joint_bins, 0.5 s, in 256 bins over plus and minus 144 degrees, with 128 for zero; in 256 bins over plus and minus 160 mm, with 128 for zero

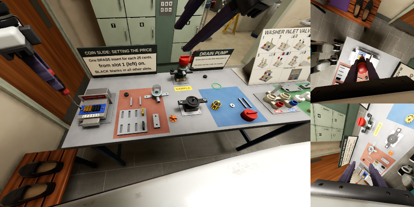R joints 115 56 -67 118 -77 90 144, 429 -160 349, 50 32 -80, -81 -16 -57, 54. L joints 134 39 -126 88 -58 87 152, 490 258 214, 0 0 -100, 90 43 0, 29. Torso joints 369. Base. Head -13 52. Camera 144 -17 452, 61 -14 -78, -22 -98 0

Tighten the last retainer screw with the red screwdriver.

128 128 128 128 128 128 128 107 128 128 127 128 129 127 128 0 127 128 128 128 128 128
